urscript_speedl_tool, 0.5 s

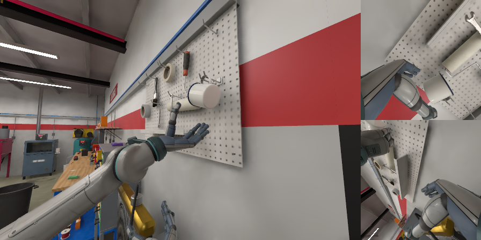R -92 253 401, -69 -37 62, 71 -17 68, 93, tips 16 -10 122, 22 103 119, 4 105 123, -13 105 120, -28 102 98. L 31 -42 412, 46 -87 19, -67 -48 -57, 93, tips 15 10 122, 21 -103 119, 4 -105 123, -13 -106 119, -29 -101 99. Head -6 -5. Camera 865, 0 -8 100, 100 0 0

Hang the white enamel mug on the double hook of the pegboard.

speedl(in_tool([0.000, 0.000, 0.000, 0.00, 0.00, 0.00]), a=5) # right
rq_move(0) # right
set_thumb([0.000, 0.000, 0.000]) # right
set_index([0.000, 0.000, 0.000]) # right
set_middle([0.000, 0.000, 0.000]) # right
set_ring([0.000, 0.000, 0.000]) # right
set_little([0.000, 0.000, 0.000]) # right
speedl(in_tool([-0.013, 0.067, -0.098, 0.33, -0.04, -0.04]), a=5) # left
rq_move(0) # left
set_thumb([0.000, 0.000, 0.000]) # left
set_index([0.000, 0.000, 0.000]) # left
set_middle([0.000, 0.000, 0.000]) # left
set_ring([0.000, 0.000, 0.000]) # left
set_little([0.000, 0.000, 0.000]) # left
set_head([0.00, 0.00])
